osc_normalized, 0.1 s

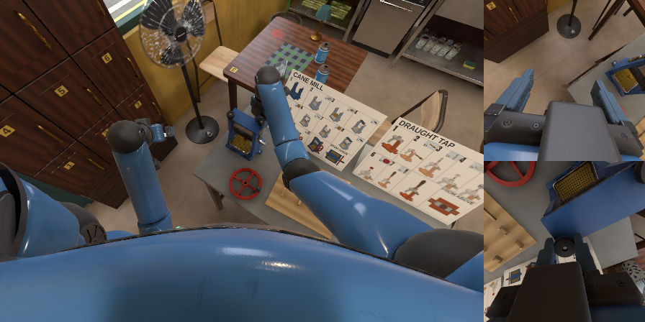R 601 -39 1013, 0 0 -100, 76 65 0, 32. L 445 314 1124, 55 15 -82, 26 -97 0, 94. Base. Camera 92 5 1708, 43 3 -90, 7 -100 0

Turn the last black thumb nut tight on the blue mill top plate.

[0.002, 0.002, -0.001, 0.000, 0.000, -0.358, 0.53, 0.000, 0.000, 0.000, 0.000, 0.000, 0.000, -1.00, 0.000, 0.000, 0.000]
